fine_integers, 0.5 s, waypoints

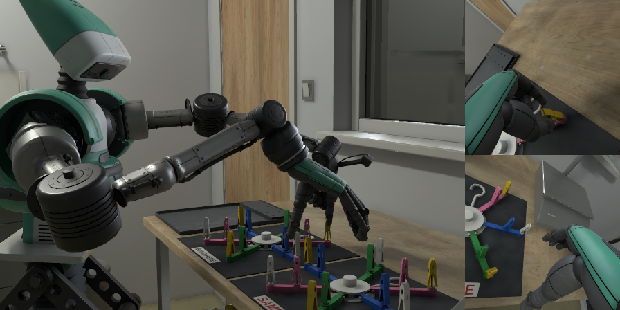R 524 -285 186, 0 0 -100, 100 0 0, 96, tips 15 -12 123, 21 106 124, 4 106 125, -13 107 122, -28 104 102. L 629 231 81, 0 0 -100, -9 -100 0, 13, tips 14 -26 124, 15 -67 125, 7 -42 71, -9 -40 64, -21 -40 56. Base. Camera 356 -1199 441, 1 99 -13, 100 -2 -2
52413,-28508,18642,-22188,-22210,20,9600,1495,-1205,12306,2111,10565,12424,395,10633,12532,-1254,10669,12163,-2815,10436,10223,62921,23133,8088,-31356,1471,-35,1344,1443,-2616,12449,1512,-6704,12548,672,-4218,7134,-946,-3979,6376,-2136,-3966,5614,0,0,0

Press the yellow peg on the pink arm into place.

52397,-28492,18674,-22203,-22220,-17,9600,1492,-1200,12307,2112,10562,12425,393,10631,12533,-1256,10666,12164,-2816,10434,10224,62875,23204,9282,-31356,1470,-37,1338,1461,-2546,12375,1447,-6750,12532,668,-4248,7302,-1044,-3974,6554,-2135,-3954,5723,22,-33,-4
